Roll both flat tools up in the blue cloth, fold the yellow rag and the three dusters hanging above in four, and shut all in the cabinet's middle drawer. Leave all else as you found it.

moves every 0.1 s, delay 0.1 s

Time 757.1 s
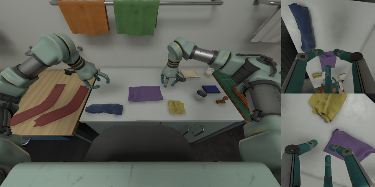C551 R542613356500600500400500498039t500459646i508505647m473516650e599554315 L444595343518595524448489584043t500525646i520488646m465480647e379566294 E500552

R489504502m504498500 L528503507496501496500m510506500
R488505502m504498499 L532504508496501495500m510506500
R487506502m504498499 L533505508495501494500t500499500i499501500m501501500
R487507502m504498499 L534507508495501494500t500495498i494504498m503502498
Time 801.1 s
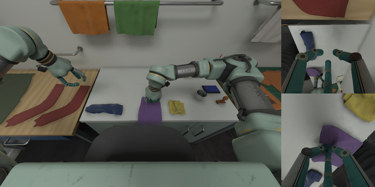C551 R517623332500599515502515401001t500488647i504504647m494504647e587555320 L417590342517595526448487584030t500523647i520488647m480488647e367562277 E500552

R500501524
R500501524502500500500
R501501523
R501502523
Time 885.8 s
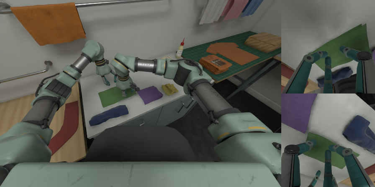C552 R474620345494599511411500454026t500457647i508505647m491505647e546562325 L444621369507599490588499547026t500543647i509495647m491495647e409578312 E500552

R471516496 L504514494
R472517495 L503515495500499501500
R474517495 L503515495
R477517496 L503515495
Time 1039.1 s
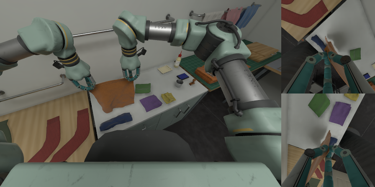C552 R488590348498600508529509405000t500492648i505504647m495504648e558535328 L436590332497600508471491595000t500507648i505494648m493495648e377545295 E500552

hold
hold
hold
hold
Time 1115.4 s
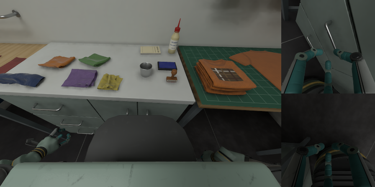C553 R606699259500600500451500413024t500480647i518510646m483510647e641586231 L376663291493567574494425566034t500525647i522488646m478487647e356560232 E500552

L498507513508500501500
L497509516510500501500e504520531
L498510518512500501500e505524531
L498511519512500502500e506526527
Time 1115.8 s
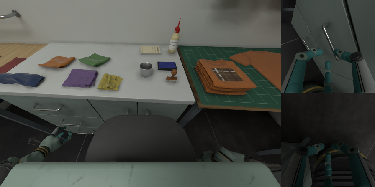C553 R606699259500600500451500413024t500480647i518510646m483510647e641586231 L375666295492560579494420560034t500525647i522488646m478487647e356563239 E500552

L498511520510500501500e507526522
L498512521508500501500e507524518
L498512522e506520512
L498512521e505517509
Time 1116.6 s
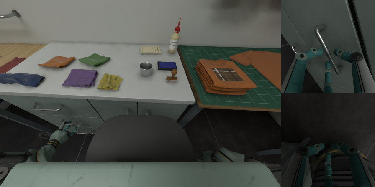C551 R606695261500600500451500413024t500480647i518510646m483510647e641582233 L375669311492550586496413550034t500525647i522488646m478487647e360572251 E500552

hold
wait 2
Lt500494500i496502500m505503500
hold
L500498500t500494500i496502500m505503500
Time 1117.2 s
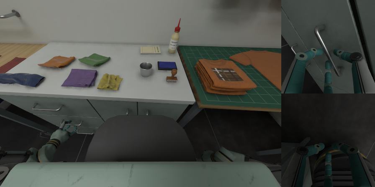C551 R606695261500600500451500413024t500480647i518510646m483510647e641582233 L374669311492550586496413550029t500522647i520489647m480489647e360572252 E500552

Lt500494500i496502500m505503500
Lt500494500i496502500m505503500
Lt500494500i496503500m505503500
Lt500499500i496503500m505503500
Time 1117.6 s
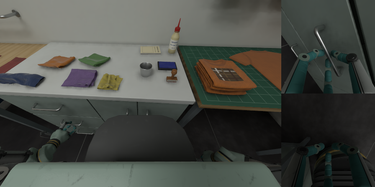C551 R606695261500600500451500413024t500480647i518510646m483510647e641582233 L374669311492550586496413550017t500515647i515491647m486492647e360572252 E500552

Lt500500499i496503500m506503499
Li495503500m506504499
Li495503499m506504499
Li494503499m506504499
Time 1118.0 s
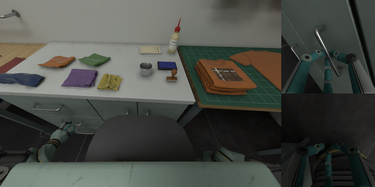C551 R606695261500600500451500413024t500480647i518510646m483510647e642582233 L374669311492550586496414550011t500515647i511493647m490494648e360572252 E500552

Li494504499
hold
Lt500498499i498502498
Lt500489495i487508491m515510490
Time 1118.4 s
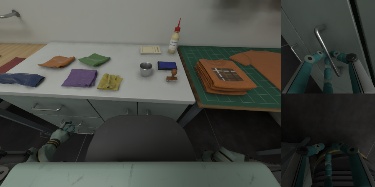C551 R606695261500600500451500413024t500480647i518510646m483510647e642582233 L374669311492550586496414550007t500516647i508494648m493494648e360572252 E500552

Lt500480489i476515481m525516479
Lt500475484i470518473m531520471
Lt500477485i471518474
R500499499 Lm529518473
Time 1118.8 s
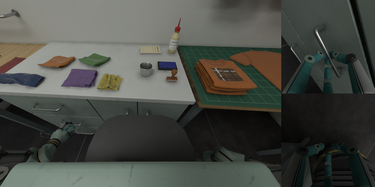C551 R606695261500600500451500413024t500480647i518510646m483510647e642582233 L374669312492550586496414550000t500512645i506496646m496496646e360572252 E500552

Li472517475e499500494
L500496497
hold
hold
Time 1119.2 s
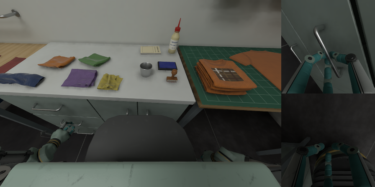C551 R606695260500600500451500413024t500480647i518510646m483510647e642582233 L375669312492550586495414550000t500512645i506496646m496496646e360573250 E500552

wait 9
L500496494
L500497492
L500497488
L499497485
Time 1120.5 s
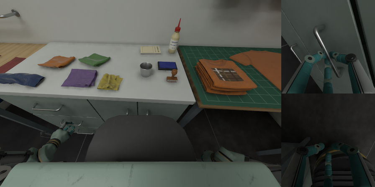C551 R606695260500600500451500413024t500480647i518510646m483510647e642582233 L375669311492550586495413550000t500512645i506496646m496496646e360573250 E500552

L499497482
L499498479
L499498477t500477486
L499498477
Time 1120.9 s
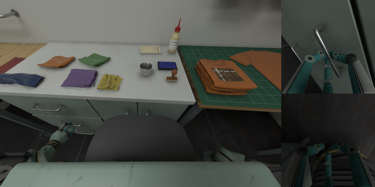C552 R605696261500600500450500413024t500480647i518510646m483510647e641583233 L374670310493550586496413550000t500513645i506497646m496497646e359573251 E500552

L499498480
L499498485
L500498489m529517474
L500498490
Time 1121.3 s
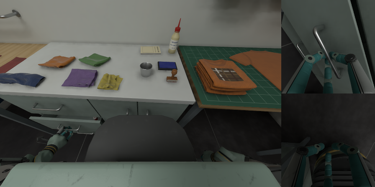C551 R606695261500600500451500413024t500480647i518510646m483510647e642582233 L374670304492550586496413550000t500510644i506497645m496497646e360573248 E500552

hold
L500498495
hold
hold
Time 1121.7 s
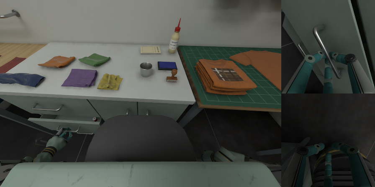C551 R606695261500600500451500413024t500480647i518510646m483510647e642582233 L374670302492550586496413550000t500510644i506498645m496498646e360573247 E500552

L500498496
L500498494
L500498490
L500498487
L499498483
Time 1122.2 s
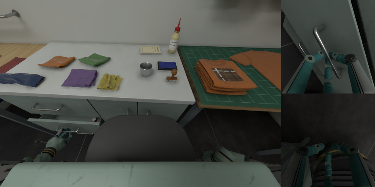C551 R606695261500600500451500413024t500480647i518510646m483510647e642582233 L374670300492550586496413550000t500510644i506498645m496498645e359573246 E500552

L499498481
L499498478
L499498476
L499498475i472515476
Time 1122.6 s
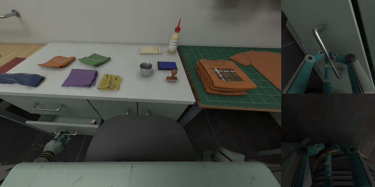C551 R606695261500600500451500413024t500480647i518510646m483510647e642582233 L374670295492550586495413550000t500510644i506498645m496498645e359573245 E500552

L499498475
L499498476
L499498476
L499498475
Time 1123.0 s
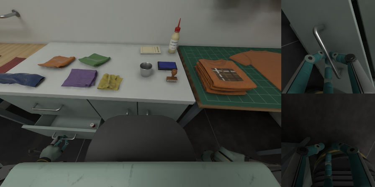C551 R606695261500600500451500413024t500480647i518510646m483510647e642582233 L373670287492550586495413550000t500510644i506498645m496498645e359573243 E500552

L499498475
L499498475
L499498475
L499498475500500501500
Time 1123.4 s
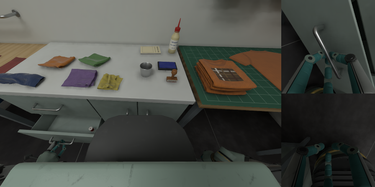C551 R606695261500600500451500413024t500480647i518510646m483510647e642582233 L373670280492550586495413550000t500510644i506498645m496498645e359574241 E500552

L499498475
L499498475
L499498475
L499498475
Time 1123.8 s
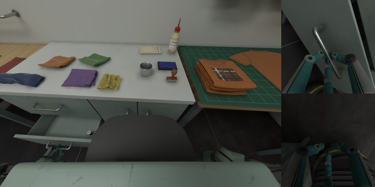C551 R606695261500600500451500413024t500480647i518510646m483510647e642582233 L373670273492550586496413550000t500510644i506498645m496498645e360575239 E500552

L499498476
L499498476
L499498476
L499498475
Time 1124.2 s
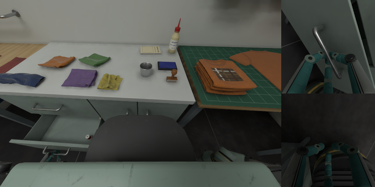C551 R606695261500600500451500413024t500480647i518510646m483510647e642582233 L372670266492550586496413550000t500510644i506498645m496498645e360576238 E500552

L499498475
L499498475
L499498475
L499498476
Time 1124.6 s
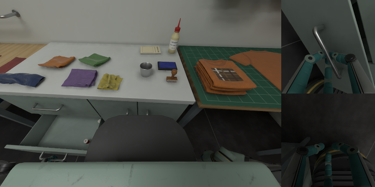C551 R606695261500600500451500413024t500480647i518510646m483510647e642582233 L372670259492550586496413550000t500510644i506498645m496498645e361578236 E500552

L499498476
L499498477
L499498479
L499498482
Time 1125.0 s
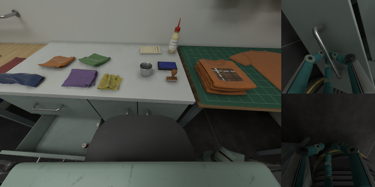C551 R606695261500600500451500413024t500480647i518510646m483510647e642582233 L372670253492550586496413550000t500510644i506498645m496498645e361580234 E500552

L499498484
L500498488
L500498491
L500498494
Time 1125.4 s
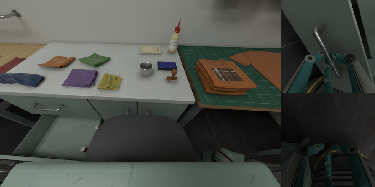C551 R606695261500600500451500413024t500480647i518510646m483510647e642582233 L371670248492550586496413550000t500510644i506498645m496498645e362581232 E500552

hold
hold
hold
hold
L500498496
